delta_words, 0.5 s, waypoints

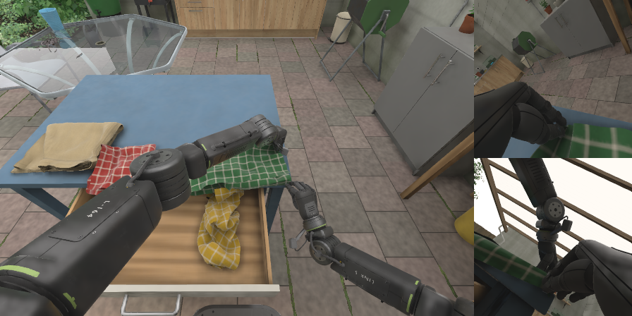R 165 568 357, -32 34 88, -11 -94 32, 0, tips 11 37 105, 17 42 105, 4 39 105, -10 38 102, -24 40 92. L 145 548 510, 8 99 12, -59 14 -79, 0, tips 12 -33 105, 21 -40 105, 3 -41 106, -10 -39 102, -23 -40 92. Base. Head 0 50. Camera 1363, 0 77 64, 100 0 0

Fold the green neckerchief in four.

R away 1 open 1t503521493i499491496m500496498r500500499l500500500 L right 7 away 9 tipaway 4 cw 1 tipright 4t501483493i495509496m501506497r500500500l500500500 E499500
